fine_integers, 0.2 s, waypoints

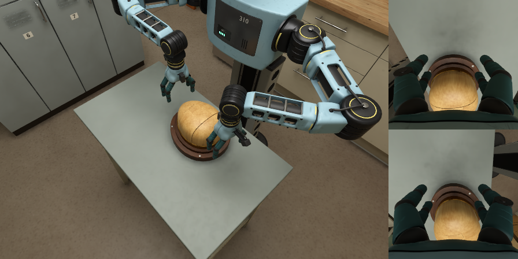R 334 -74 928, -2 0 -100, -96 26 2, 93, tips 19 -56 132, 19 53 132, -19 52 133, -19 -52 133. L 387 215 926, -1 0 -100, 98 -20 -1, 94, tips 19 56 132, 19 -54 132, -19 -53 132, -19 53 132. Base. Camera 780 458 1655, -40 -40 -82, -71 71 0
33441,-7378,92841,18988,-24888,-208,9266,1889,-5556,13209,1857,5330,13233,-1857,5239,13278,-1857,-5159,13276,38659,21511,92585,-24301,-19839,208,9399,1888,5637,13215,1857,-5381,13243,-1857,-5335,13237,-1857,5322,13224,0,0,0

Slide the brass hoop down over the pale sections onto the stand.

33028,-9240,99608,18961,-24814,-195,11170,1889,-6656,13109,1857,6580,13148,-1857,6579,13109,-1857,-6614,13112,38889,23402,99432,-24300,-19779,224,11170,1888,6638,13115,1857,-6616,13077,-1857,-6621,13086,-1857,6652,13083,-4,10,0
